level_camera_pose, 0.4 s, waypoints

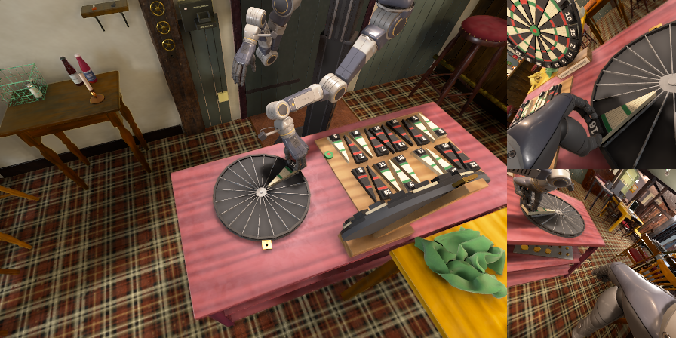R -46 703 1021, 0 100 0, -50 0 -86, 96, tips 15 -12 123, 21 106 124, 4 106 125, -13 107 122, -28 104 102. L 140 833 609, 4 100 2, -65 1 76, 26, tips 16 -26 124, 24 -67 125, 6 -67 125, -10 -43 56, -22 -42 51. Base. Camera 887, -2 82 58, 100 3 0
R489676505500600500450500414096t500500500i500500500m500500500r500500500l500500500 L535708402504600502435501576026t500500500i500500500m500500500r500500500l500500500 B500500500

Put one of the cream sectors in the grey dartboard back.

L533709401502600501435500576011t502478493i498513496m499511496
